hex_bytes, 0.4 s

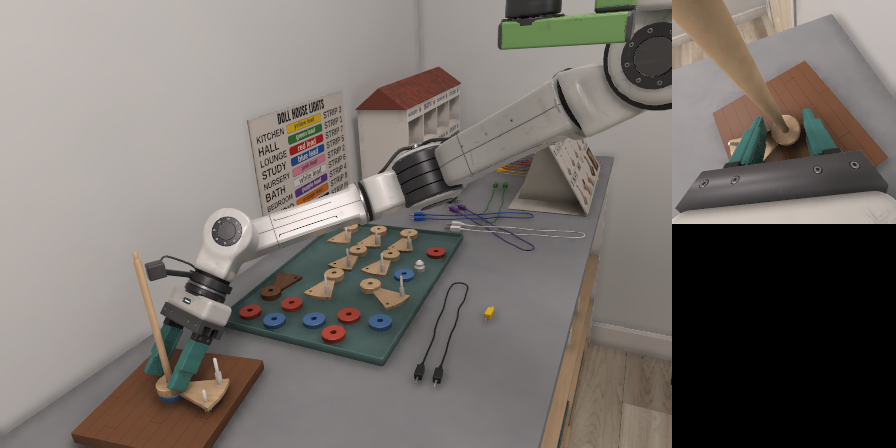R -292 452 585, -45 72 -53, -76 0 65, 52. Base. Camera 509, -4 38 92, 100 10 0

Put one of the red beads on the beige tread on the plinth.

77779F4548787E778E735800800800
